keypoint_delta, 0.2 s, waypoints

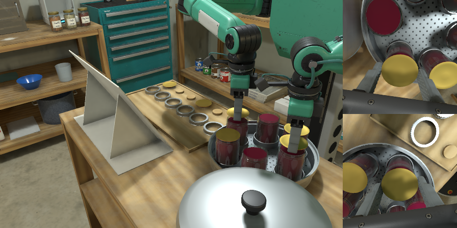R 175 410 739, 0 100 1, 23 0 97, 64. L 279 410 582, 0 100 0, 40 0 92, 64. Base. Camera 1326, -2 49 87, 100 5 0

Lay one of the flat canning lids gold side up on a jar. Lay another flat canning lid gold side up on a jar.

R500518499501500505499499496 L500517500500501494503500503 B500500500
